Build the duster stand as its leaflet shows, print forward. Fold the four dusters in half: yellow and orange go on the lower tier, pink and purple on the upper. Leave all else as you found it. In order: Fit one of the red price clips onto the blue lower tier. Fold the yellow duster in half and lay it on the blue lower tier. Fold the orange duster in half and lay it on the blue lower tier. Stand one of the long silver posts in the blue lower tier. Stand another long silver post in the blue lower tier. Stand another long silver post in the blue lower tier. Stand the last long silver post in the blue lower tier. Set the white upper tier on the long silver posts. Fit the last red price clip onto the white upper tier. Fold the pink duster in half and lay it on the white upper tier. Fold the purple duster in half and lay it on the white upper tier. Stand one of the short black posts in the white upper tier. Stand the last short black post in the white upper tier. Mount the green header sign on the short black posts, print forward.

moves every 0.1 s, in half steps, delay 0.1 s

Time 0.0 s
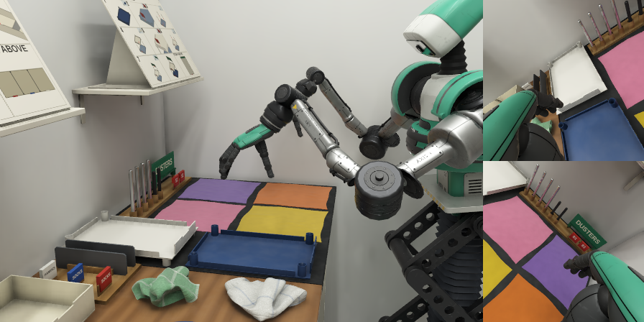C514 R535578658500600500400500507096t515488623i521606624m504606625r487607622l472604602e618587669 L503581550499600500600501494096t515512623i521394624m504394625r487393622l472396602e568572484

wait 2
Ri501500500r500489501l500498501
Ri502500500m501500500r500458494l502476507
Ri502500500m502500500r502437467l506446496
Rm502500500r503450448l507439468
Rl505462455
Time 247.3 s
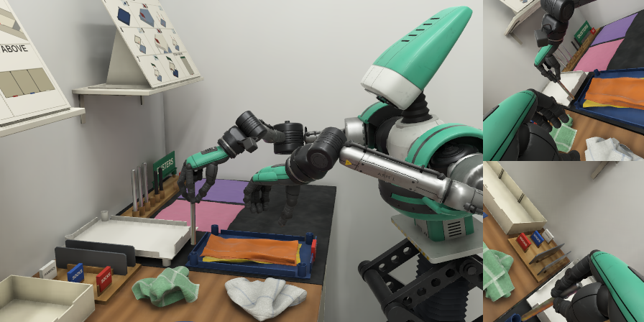C514 R470592531478597496405478480000t515538624i524550625m507557626r490543556l478542551e535573614 L515583483484597520561525425041t515481624i521425625m504425625r487425622l472423610e610564423

R499500496
Ri498495497m498486492
hold
hold
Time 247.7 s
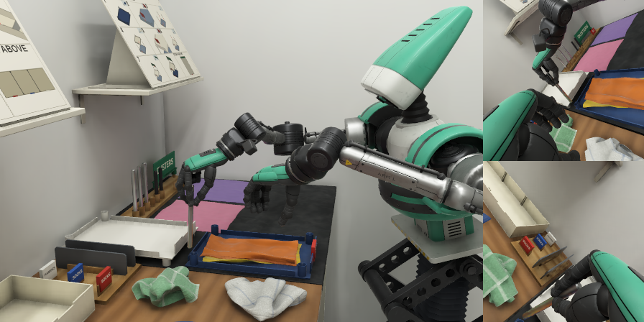C514 R469593528478597496405477479000t516538624i525550625m506556625r490543556l478542551e535573612 L515583483484597520561525425041t515481624i521425625m504425625r487425622l472423610e610564423

R502500501t500518492i497491496m501491496
R502504501501500498500t500512495m501498500
R502506501503500497500
R501508498505500495500t500512495m500497499
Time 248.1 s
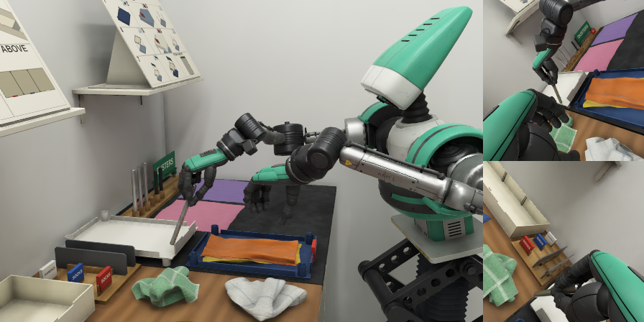C514 R470593528478597496405478479000t517545622i525550625m505548622r490543556l478542551e535573613 L515583483484597520561525425041t515481624i521425625m504425625r487425622l472423610e610564423

R501508498505500495500t500513494i495490496
R502508501503500495500m500496498
R502506501503500497500
R502506501503500497500
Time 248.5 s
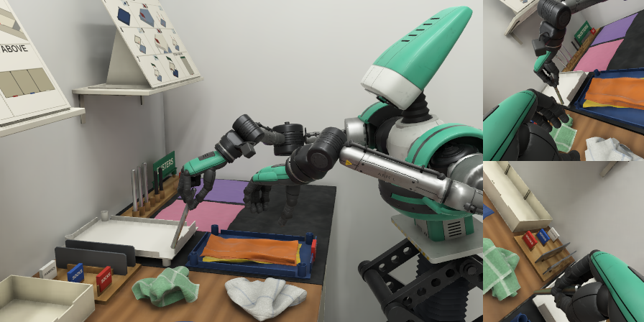C514 R470595528482598499404482479000t516545622i525551625m505548622r490543556l478542551e535573611 L515583483484597520561525425041t515481624i521425625m504425625r487425622l472423610e610564423

Ri496488495
hold
hold
hold
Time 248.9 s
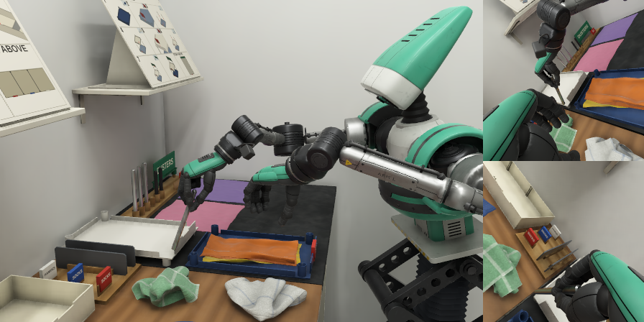C514 R470596528483599500404484478000t516546622i524552626m505548622r490543556l478542551e535573610 L515583483484597520561525425041t515481624i521425625m504425625r487425622l472423610e610564423

R500498500501500498500
R500498500502500494500
R502496501502500492500
R502496501503500490500
R502498501503500488500
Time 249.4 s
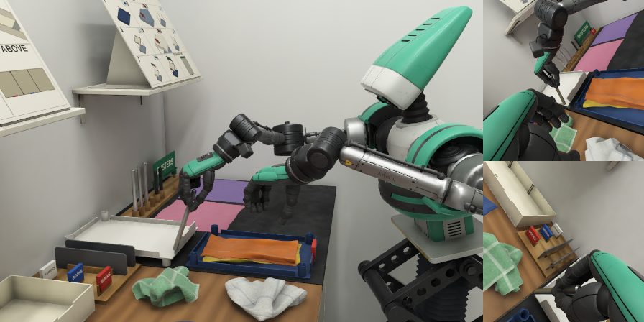C514 R470596528487599501403487478000t516546622i524552626m505548622r490543556l478542551e535572609 L515583483484597520561525425041t515481624i521425625m504425625r487425622l472423610e610564423

R500498500504500486500
R500498500504500485500
R500496500504500485500
R502496501504500485500
